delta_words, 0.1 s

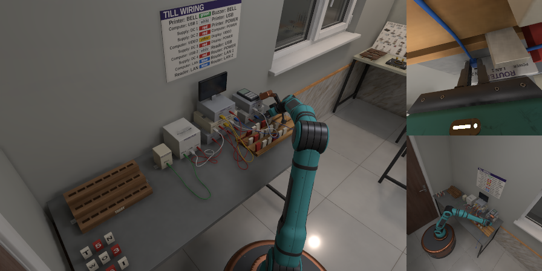R 412 969 1367, -43 73 53, -77 0 -63, 14. Camera 1807, 0 64 77, 100 0 0

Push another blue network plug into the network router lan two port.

R left 5 away 6 tipaway 0 close 14
